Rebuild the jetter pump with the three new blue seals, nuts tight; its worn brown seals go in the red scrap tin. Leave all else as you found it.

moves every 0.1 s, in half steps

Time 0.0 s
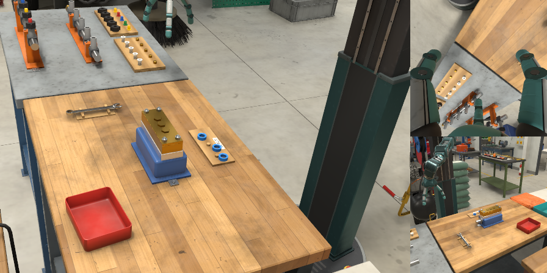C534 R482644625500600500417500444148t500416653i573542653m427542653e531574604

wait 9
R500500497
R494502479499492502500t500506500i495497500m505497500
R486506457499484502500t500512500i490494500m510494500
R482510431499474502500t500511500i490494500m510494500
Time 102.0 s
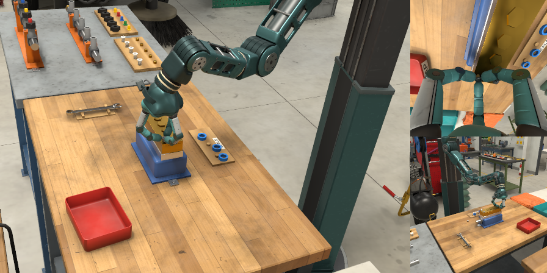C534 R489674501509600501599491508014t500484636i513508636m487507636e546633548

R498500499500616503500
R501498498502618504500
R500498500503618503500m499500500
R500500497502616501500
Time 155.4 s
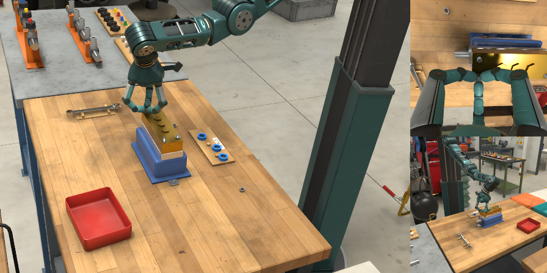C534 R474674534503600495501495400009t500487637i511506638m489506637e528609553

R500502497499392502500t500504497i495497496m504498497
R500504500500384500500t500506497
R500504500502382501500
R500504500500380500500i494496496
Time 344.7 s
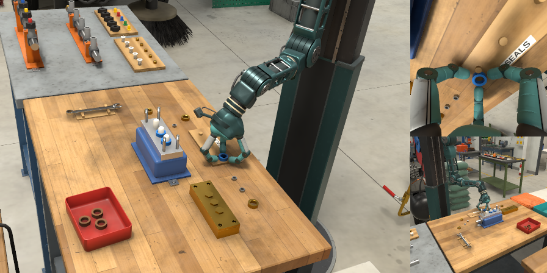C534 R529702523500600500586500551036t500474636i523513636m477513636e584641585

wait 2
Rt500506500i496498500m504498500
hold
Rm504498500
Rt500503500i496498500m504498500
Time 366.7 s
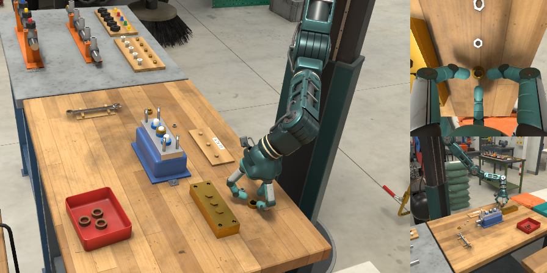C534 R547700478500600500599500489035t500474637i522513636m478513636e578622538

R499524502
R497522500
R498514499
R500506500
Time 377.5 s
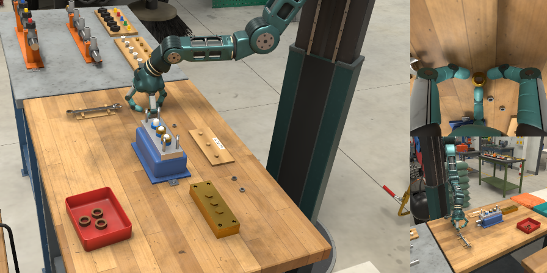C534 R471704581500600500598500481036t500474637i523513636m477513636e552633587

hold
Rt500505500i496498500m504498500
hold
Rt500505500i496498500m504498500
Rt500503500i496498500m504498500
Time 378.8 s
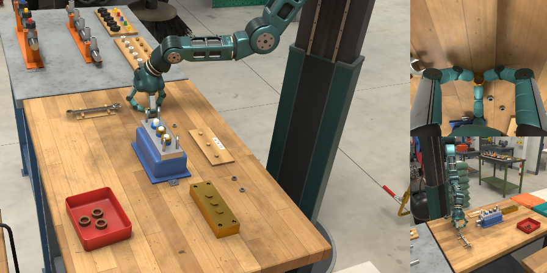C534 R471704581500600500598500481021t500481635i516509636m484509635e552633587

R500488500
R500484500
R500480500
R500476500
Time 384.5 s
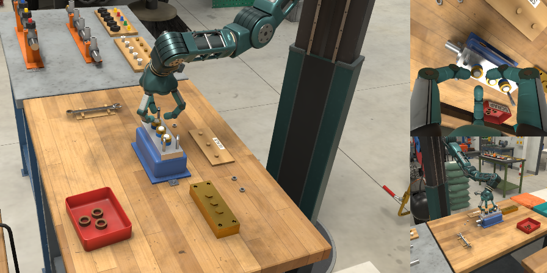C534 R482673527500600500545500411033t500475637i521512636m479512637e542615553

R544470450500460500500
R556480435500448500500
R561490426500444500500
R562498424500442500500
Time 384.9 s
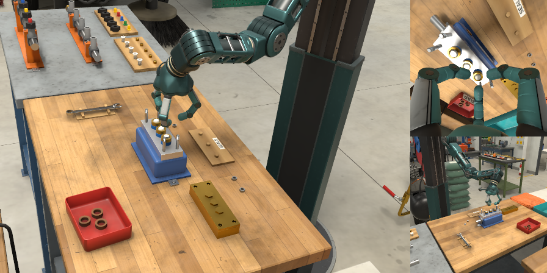C534 R493668514500600500573501432033t500475637i521512636m479512637e551620550

R564504426498440499500
R563506427498440499500
R563512427500442500500
R562516424500442500500
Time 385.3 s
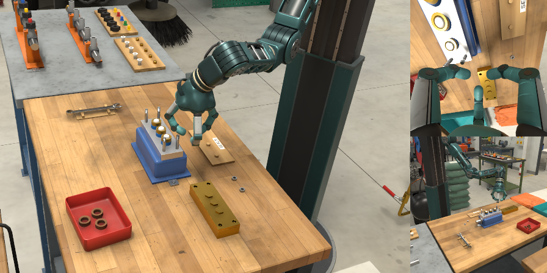C534 R507670498500600500596500472033t500475637i521512636m479512637e560623547

R563520427498442499500
R561528429498442499500
R559534432498444499500
R552542437498450499500
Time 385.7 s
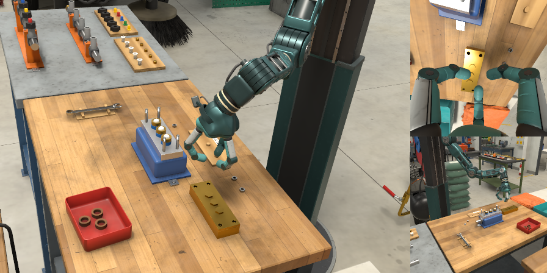C534 R521676482500600501599500515033t500475637i521512636m479512637e566623544

R546550444497458500500
R533552460497468500500
R518546478500482500500
R506532492500494500500
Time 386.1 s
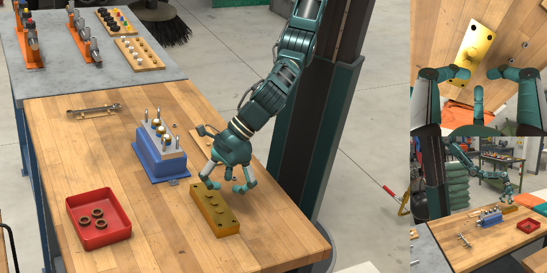C534 R529687473500600501592500539033t500475637i521512636m479512637e569621540

hold
R500502500497500500500
hold
hold
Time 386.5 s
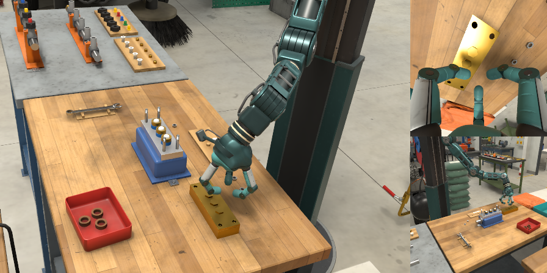C534 R529688473500600500592500540033t500475637i521512636m479512637e569621541

Rt500497502i503501503m498501502
Rt500485511i513508512m487507511
Rt500467516i531518517m469518517
Rt500451513i541524513m458524513
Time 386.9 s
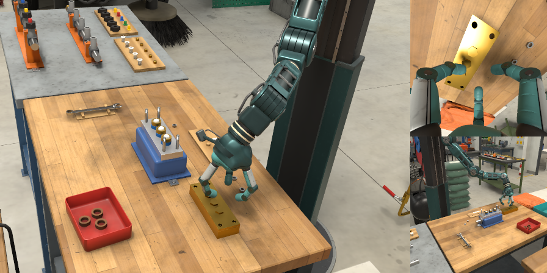C534 R529688473500600500592500540065t500459648i535520649m465520648e569621541

Rt500462505i537521504m463521504
Rt500474499i523513499m477513499
Rt500489498i510506498m490506498
hold
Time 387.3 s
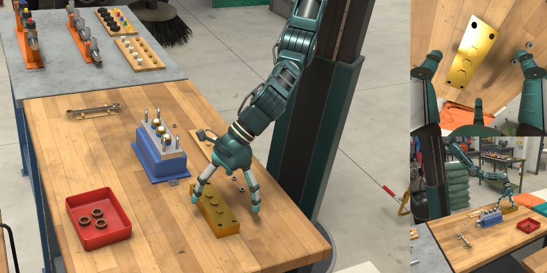C534 R529688473500600500592500539148t500417653i572542653m428542653e569621541

hold
Rt500511500i493496501m507496501
Rt500511500i477487506m524486506
Ri473485506m527485506
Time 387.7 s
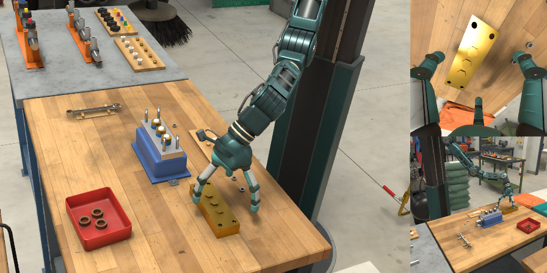C534 R529688473500600500592500539133t500425653i564537655m436537655e569621541

Ri473485503m527485503
Rt500501500i473485499m527485499
Ri474485496m526485496
Ri477487495m523487495
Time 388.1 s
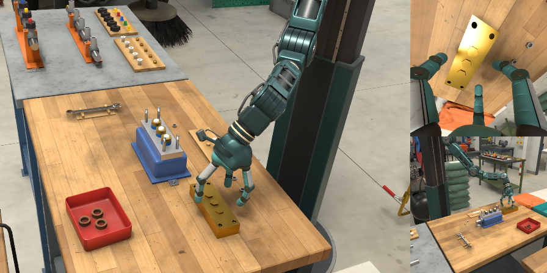C534 R529688473500600500592500539078t500427653i530517657m470517657e569621541

hold
hold
hold
Rm501499499
hold
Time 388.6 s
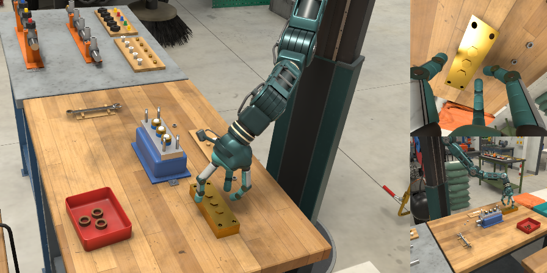C534 R529688473500600500592500539056t500427653i516509653m485509653e569621541

hold
R500506500
R500514500
R498522499
R498528499
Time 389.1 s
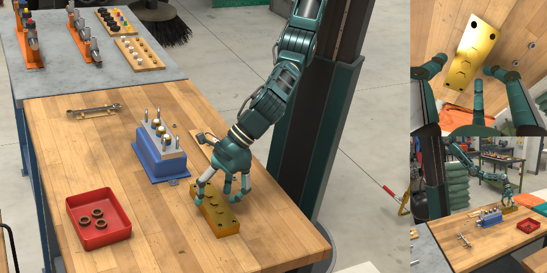C534 R529691473500600500592500539056t500427653i516509653m485509652e569621540

R500532500
R501532498
R501524498
R501516498
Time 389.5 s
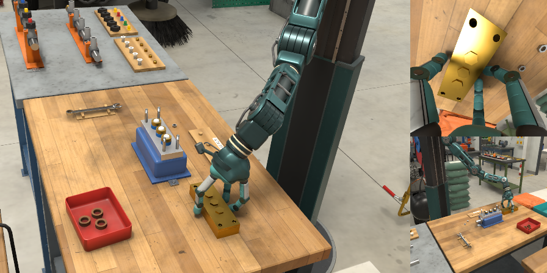C534 R529698472500600500592500539056t500427653i516509653m485509652e568618538

R500508500
hold
hold
Rt500515499i506503499m493504500
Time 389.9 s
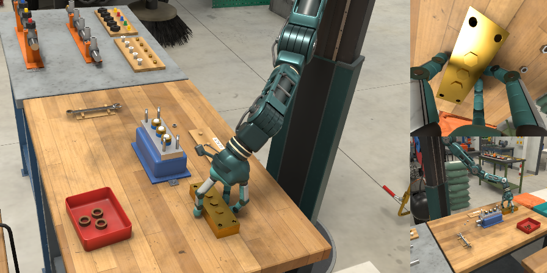C534 R529699472500600500592500539056t500428653i516509653m484509652e568618537

Rt500520499
Rt500519500
Rt500508501i492495498m508496498
Rt500520499i475486488m525486488
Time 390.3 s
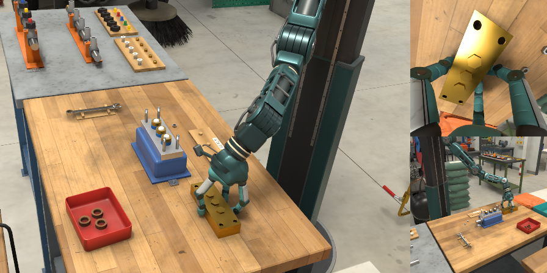C534 R528699472500600500592500539050t500441653i517510652m482510652e567618537

R506500502t500535494i462478472m538478472
Rt500549486i460477461m541476461
Rt500553485i468481468m532481468
Rt500551487i473483473m527483473
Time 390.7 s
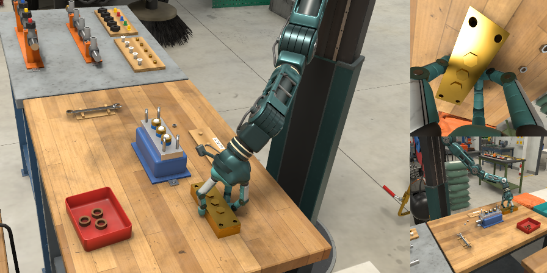C534 R529699473500600500592500539034t500437652i506503647m494504647e568618537

Ri473482473m526482474
Ri474481473m526482474
Ri474481473m525481474
Ri475480474m525480475
R497494497i475479474m524480475
R498488499i476479474m524479475
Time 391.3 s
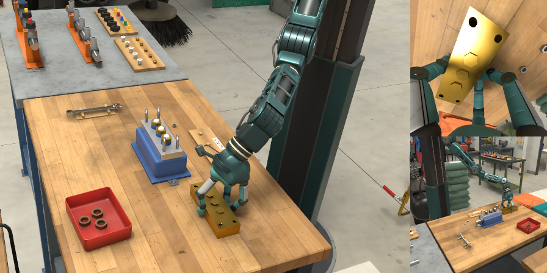C534 R529699473500600500592500539034t500437652i506503647m494504647e568618537

R498478499i476478474m523479475
R497466497i477478474m523478475
R497456497i477478474m522478475
R500456497i469482466m531482466
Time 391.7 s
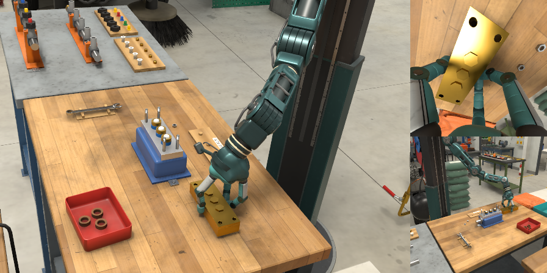C534 R529696472502600501592498539034t500437652i506503647m494503647e568620539

R502468501
hold
R498474499
hold
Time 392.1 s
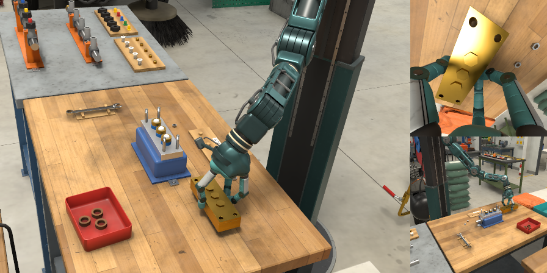C534 R529693473502600501592498539034t500437652i506503647m494503647e568620539

R500480500
hold
hold
hold
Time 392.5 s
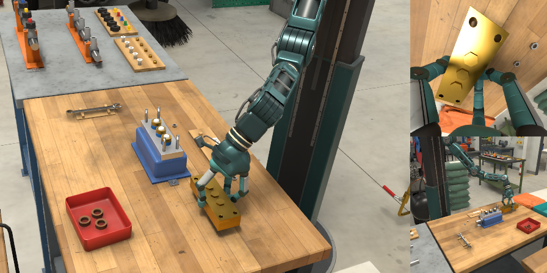C534 R529692472502600501592498539034t500437652i506503647m494503647e568620540

R500484500498498506500
R500484500
R502484501498500506500
hold
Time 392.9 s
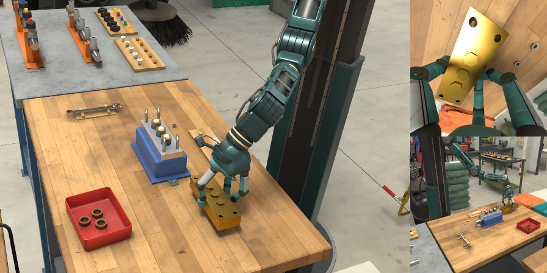C534 R529692472501600501592499540034t500437652i506503647m494503647e569620540

hold
R500464503
R499442504
R494420508496500505500
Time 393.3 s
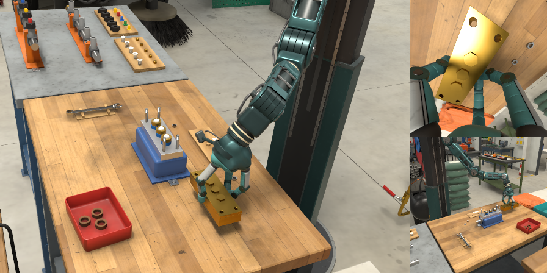C534 R528687472500600501592499540034t500437652i506503647m494503647e569621541

R492412516
R484406526
R479410535
R470420545
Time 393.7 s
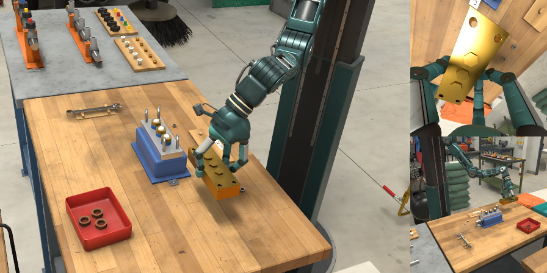C534 R525671477500600500592500540034t500437652i506503647m494503647e568624544

R465428552
R459438559
R456448562
R455458567
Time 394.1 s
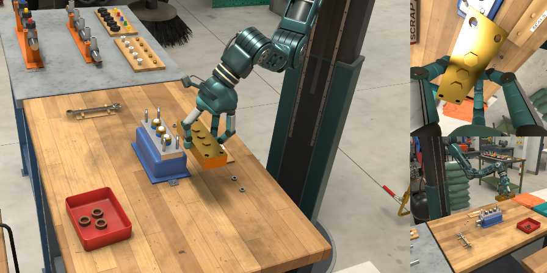C534 R517660489500600500592499540034t500437652i506503647m494503647e564626549

R454466568499500504500
R453476570
R453482570
R453486570
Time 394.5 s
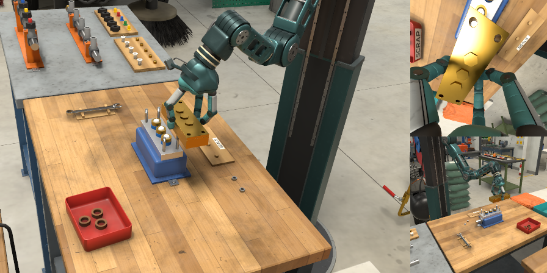C534 R506658503500600501592499540034t500437652i506503647m494503647e560628556

R453494570
R455500567499500504500
R459508562
R469512550
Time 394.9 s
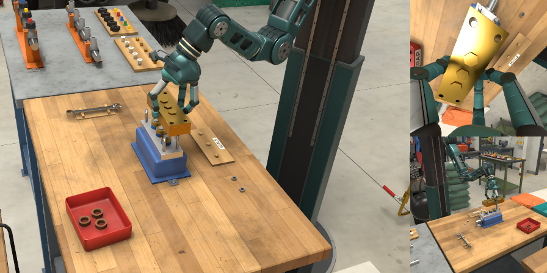C534 R495661518501600501592499540034t500437652i506503647m494503647e557630564

R480512533
R494502516
R501492506
hold
